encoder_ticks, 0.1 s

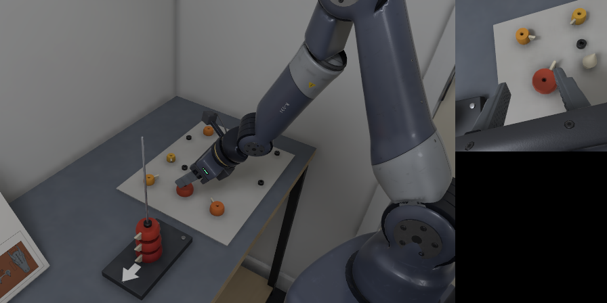R joints -14 39 114 144 17 25, 510 153 76, 58 32 -75, 47 -88 -2, 57. Torso joints 466. Base. Camera -69 516 661, 62 -51 -60, -58 -81 8
1887,2495,3346,3687,2240,2331,57,466,0,0,2048

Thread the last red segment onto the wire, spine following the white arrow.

1902,2525,3322,3720,2247,2297,57,466,0,0,2048
